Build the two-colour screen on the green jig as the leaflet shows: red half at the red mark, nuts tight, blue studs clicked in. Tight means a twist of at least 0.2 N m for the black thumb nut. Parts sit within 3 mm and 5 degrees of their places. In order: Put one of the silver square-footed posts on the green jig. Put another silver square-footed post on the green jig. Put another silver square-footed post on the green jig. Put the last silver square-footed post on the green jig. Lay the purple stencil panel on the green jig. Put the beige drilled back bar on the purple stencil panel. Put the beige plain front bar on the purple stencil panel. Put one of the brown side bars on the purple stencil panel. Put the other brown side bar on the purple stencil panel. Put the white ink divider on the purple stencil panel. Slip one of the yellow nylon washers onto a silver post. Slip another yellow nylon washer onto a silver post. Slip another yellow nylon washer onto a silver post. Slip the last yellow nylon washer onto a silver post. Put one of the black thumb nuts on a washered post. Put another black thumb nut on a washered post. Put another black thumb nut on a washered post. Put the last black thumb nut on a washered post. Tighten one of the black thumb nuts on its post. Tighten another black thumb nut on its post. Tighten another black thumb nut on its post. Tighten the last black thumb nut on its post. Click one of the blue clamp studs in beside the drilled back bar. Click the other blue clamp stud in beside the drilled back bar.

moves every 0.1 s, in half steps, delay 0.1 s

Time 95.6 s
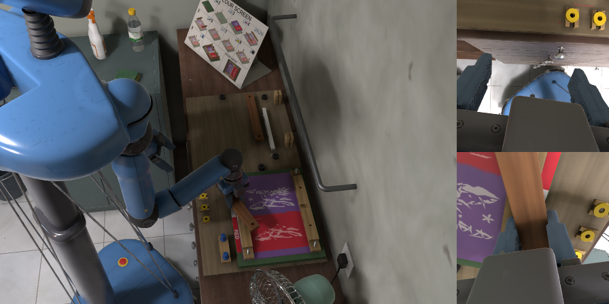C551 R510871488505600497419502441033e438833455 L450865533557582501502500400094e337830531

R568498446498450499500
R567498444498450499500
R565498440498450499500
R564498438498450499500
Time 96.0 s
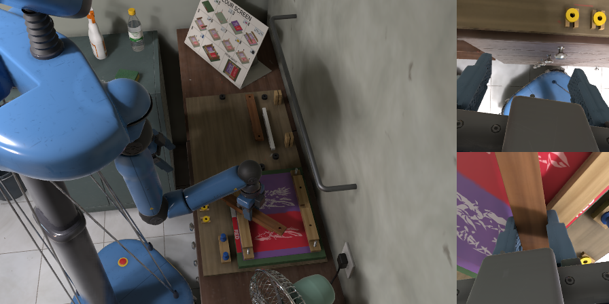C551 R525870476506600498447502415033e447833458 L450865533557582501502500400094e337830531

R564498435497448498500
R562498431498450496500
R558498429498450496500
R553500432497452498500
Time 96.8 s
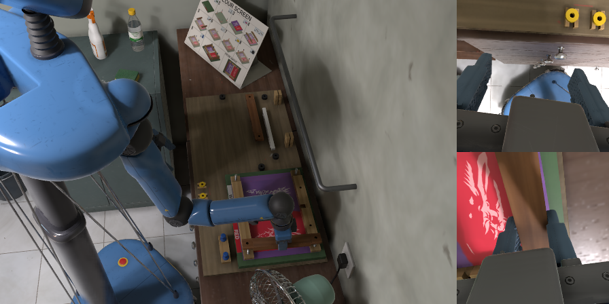C551 R548871449508600502513501401033e465830455 L450865533557582501502500400094e337830531

hold
hold
hold
hold
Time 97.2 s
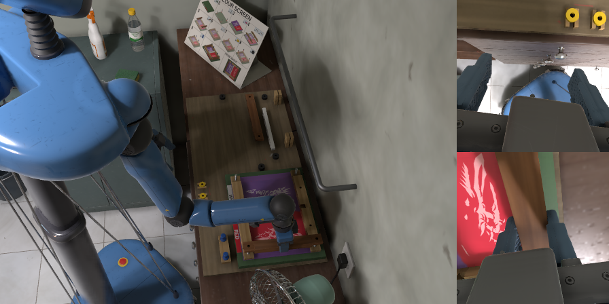C551 R548871449508600501514500401033e466830455 L450865533557582501502500400094e337830531

R502502501
R502506501
R500512500
R498518499
R497512500
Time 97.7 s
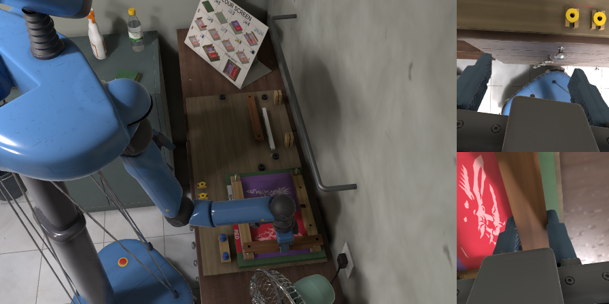C551 R548873449508600501514500401033e465830455 L450865533557582501502500400094e337830531

hold
R500500500
R500500500
R500500500
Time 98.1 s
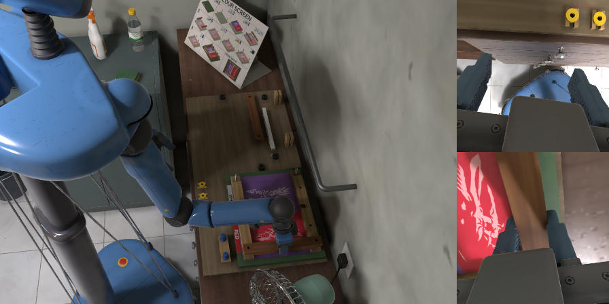C551 R548874449508600501514500401033e465830455 L450865533557582501502500400094e337830531

R500512500
R500526500
R500528500
R500520500500500500515
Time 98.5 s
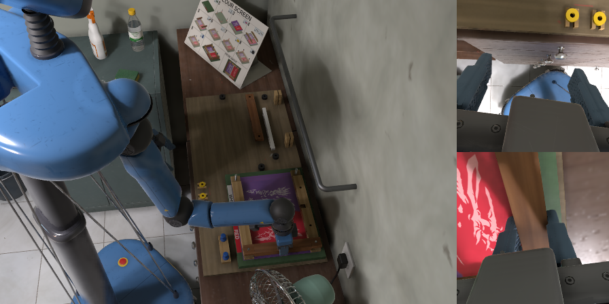C551 R548877449508600501514500401033e465830455 L450865533557582501502500400094e337830531

R500510500
hold
R500500500
hold
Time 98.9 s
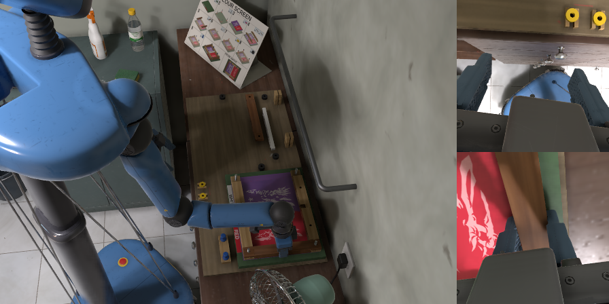C551 R548880449508600501514500401039e464830455 L450865533557582501502500400094e337830531

hold
R498496499
R498474499
R499454504500498500500
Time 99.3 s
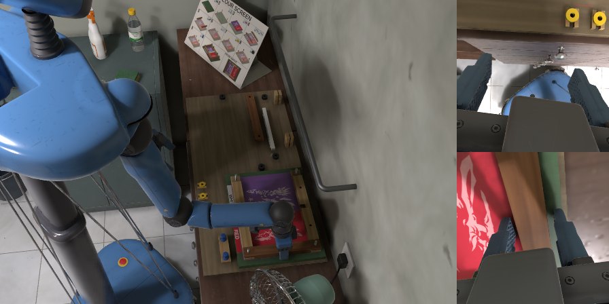C551 R548879449508600501514500401048e464830455 L450865533557582501502500400094e337830531

R496448527501488498500
R491456550504478498500
R488480575508468496500
R484502594509460494500
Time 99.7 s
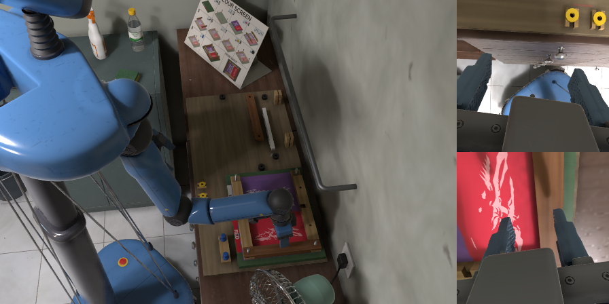C551 R547869456510599504525502403048e464830456 L450865533557582501502500400094e337830531

R482514600508456496500
R484514594508458496500
R487512577508466496500
R491508555507476497500
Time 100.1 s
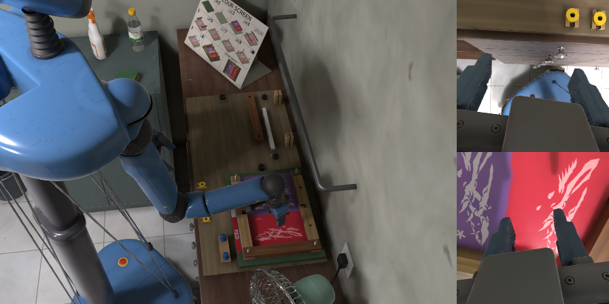C551 R544872477510599513554506416048e461831459 L450865533557582501502500400094e337830531

R495502528504488498500
R499500509
hold
hold
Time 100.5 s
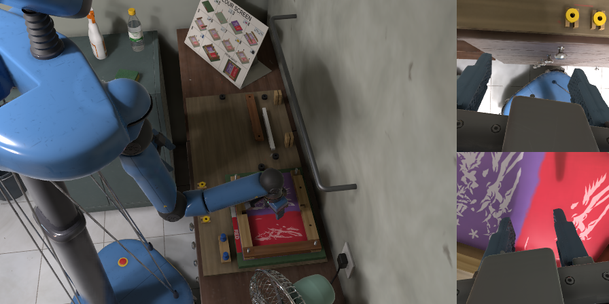C551 R543873483511598516561506421048e460831460 L450865533557582501502500400094e338830531

B501501499
B505508495
B513521487
B520532481
B522535479
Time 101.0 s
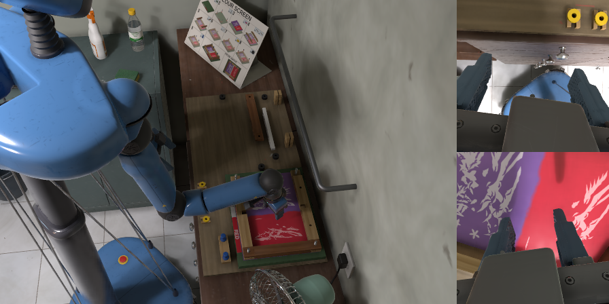C551 R542873483511598517559507420048e458831463 L450865535557582501500501400094e337830537

B519530482
B511518489
B506510493
L505496479 B509513490
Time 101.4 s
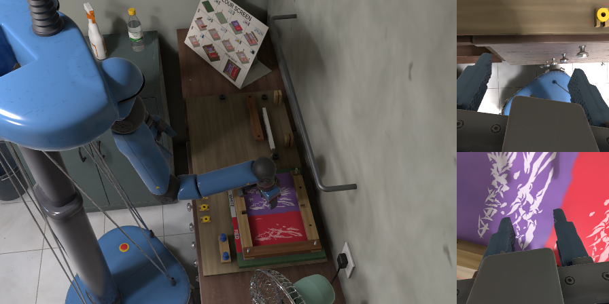C551 R538872494512598514555505417048e454831474 L449866551557582496495499400094e337830554

B516525483
B521533479
B521533481
B516525487
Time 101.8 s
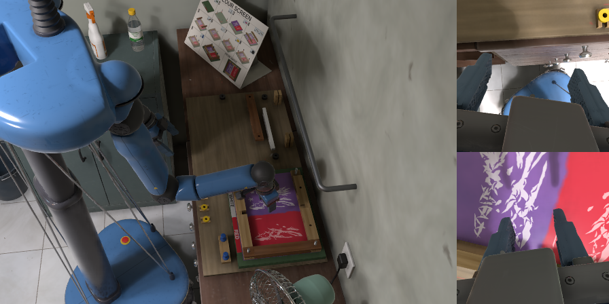C551 R537873492512598516551508414048e451831482 L450865553557582496490502401094e338830567

B508512494
hold
hold
hold
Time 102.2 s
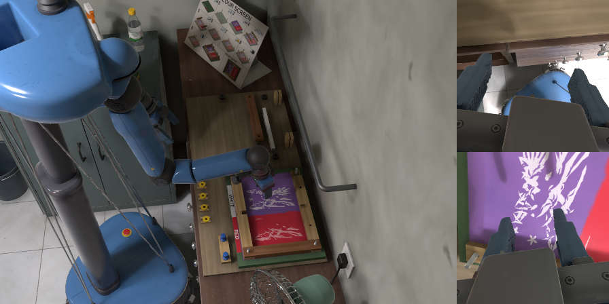C551 R534872502513598513549505413048e449831489 L449866565557582492488499401094e338830576

hold
hold
hold
hold
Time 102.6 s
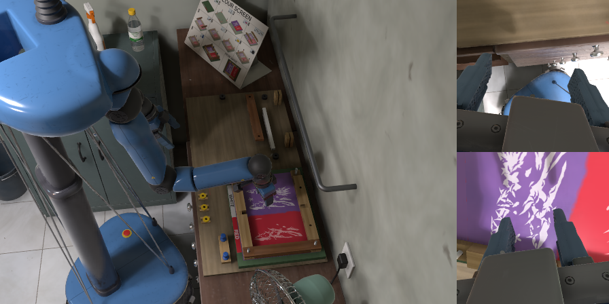C551 R535873498513598515549507413048e449831488 L450865561557582493488501401094e339830575

hold
hold
R501500523504486498500 B500500500
R498498565505472496500
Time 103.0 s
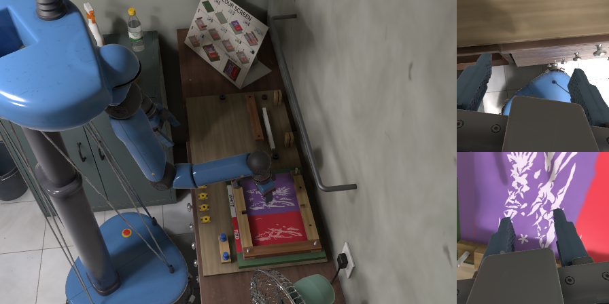C551 R535873499513598515549507413048e449831488 L450865562557582493488500401094e338830576

R495498597506462495500
R495498614507454493494
R495498617509450491500
R495498610510448493500
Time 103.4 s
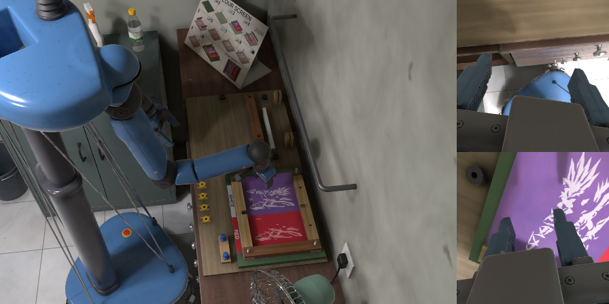C551 R534873518511597522571508430048e450831491 L450865563557582493488500401094e338830576

R495498607512448494500
R494498611512450494500
R495498614510450493500
R494498616510450493500
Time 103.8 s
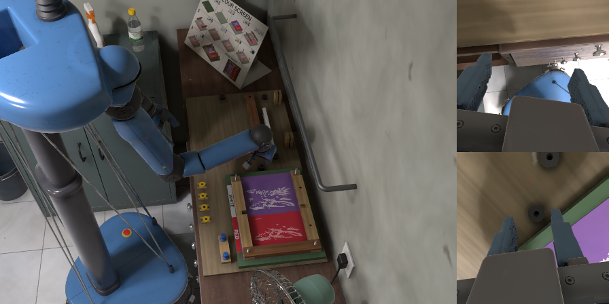C551 R533873543506594533593507463042e456829497 L450865562557582493488500401094e338830576

R494496616510450493500
R494496609510452493500
R495498587509460494500
R496498561506470495500
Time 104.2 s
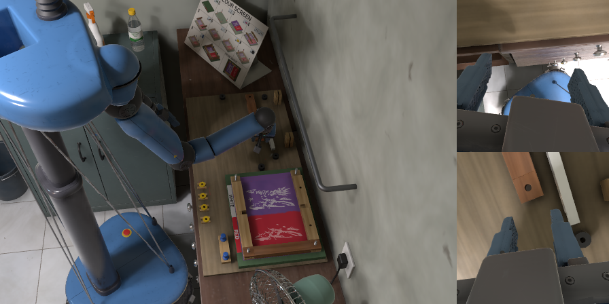C551 R532872568497592540600503501042e464825506 L450865563557582493488500401094e338830576

R498498533505484496500
hold
R500498500500500500500
hold
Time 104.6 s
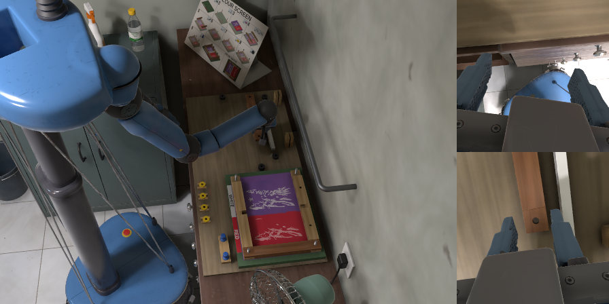C551 R532872577493590542599500515042e467822510 L450865562557582493488500401094e338830576

R499500504
R496504527
R492506553
R488510580
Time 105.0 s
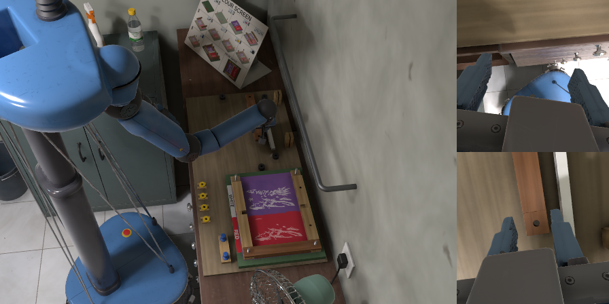C551 R531872579493591542599501515042e468822512 L450865562557582493488500401094e338830576

R486512596
R485512593
R488510580
R491514550
